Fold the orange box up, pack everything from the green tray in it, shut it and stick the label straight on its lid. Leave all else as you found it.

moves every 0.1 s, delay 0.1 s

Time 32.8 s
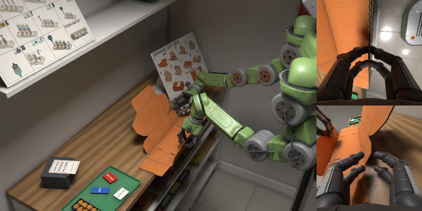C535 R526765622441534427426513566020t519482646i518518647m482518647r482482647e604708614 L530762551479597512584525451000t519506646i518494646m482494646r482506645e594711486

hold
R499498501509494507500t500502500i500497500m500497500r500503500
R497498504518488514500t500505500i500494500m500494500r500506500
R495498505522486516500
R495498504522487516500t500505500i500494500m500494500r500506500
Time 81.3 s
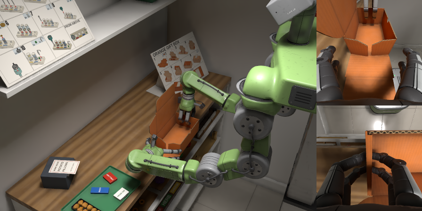C535 R534766596500600500452500412003t519490643i518509642m482509642r482490643e597713553 L503763541544544578587500451126t518581642i518419643m482419643r482581643e545719463

hold
Lt500498501i500503502m500502501r500499501
L502497496504498499500t500493504i500509504m500507504r500493504
L505494491508497497500t500488504i500514504m500512504r500488504
L507491484508497496500i500514502m500511503r500487503
L509487478507499497500t500493501i500511500m500510501r500490501
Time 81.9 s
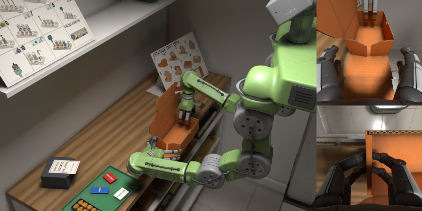C535 R534766596500600500453500412003t519490643i518509642m482509642r482490643e597713553 L504762539543539582588501453126t518575645i518426646m482425645r482575646e547720461

L512482476506500497500i500511500m500511500r500489500
L516479478505501497500t500498500i500512500m500512500r500489500
L519479489505501497500t500495500i500512500m500512500r500489500
Ri500475487m500476487r500533477 L521481504504501497500t500490500i500512500m500512500r500489500
L521486518504502498500t500489500i500511500m500512500r500489500
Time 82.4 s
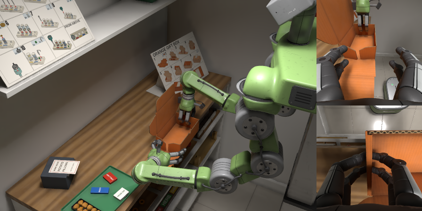C535 R534766596500600500452500412003t519490643i518509642m482509642r482490643e597713553 L511753529544528586589501454105t518566647i518445647m482443647r482557647e556719456

L519490528503502498500t500490500i500505500m500510500r500490500
L516494534503501498500t500491500i500504500m500505500r500496500
L514496536t500491500m500503500r500496500
L512497535502501499500i500501500m500501500r500499500
L511498535t500496500i500512499m500512499r500488499
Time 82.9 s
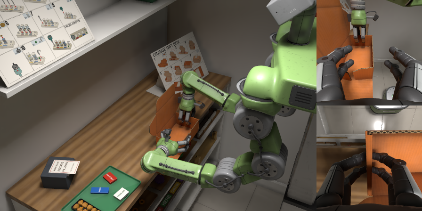C535 R534766596500600500452500412003t519490643i518509642m482509642r482490643e597713553 L520748545546522586588501452079t518550647i518455647m482455647r482546647e559720457

L510499534501500499500t500501500i500501500m500501500r500499500
L509500532t500497500i500499500
L508501530501500500500
L507500527
L507500525
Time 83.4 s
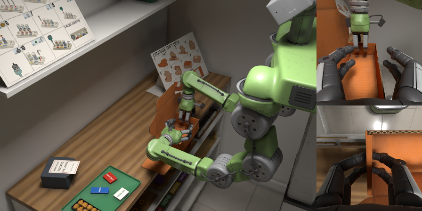C535 R534766596500600500453500412003t519490643i518509642m482509642r482490643e597713553 L525747563548519586587500451072t518545647i518457647m482457647r482543647e555720463

L506500523501500500500
L505501521
L505501519
L505501518
L504500517
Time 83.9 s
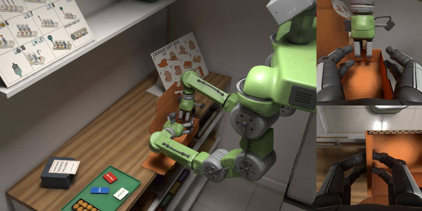C535 R534766596500600500453500412003t519490643i518509642m482509642r482490643e597713553 L528748576549518586587501451072t518544647i518456647m482457647r482544647e552720470

L504500517
L504500516501500499500
L504500514
Rt500521486m500476488r500533476 L503500514
L506501515
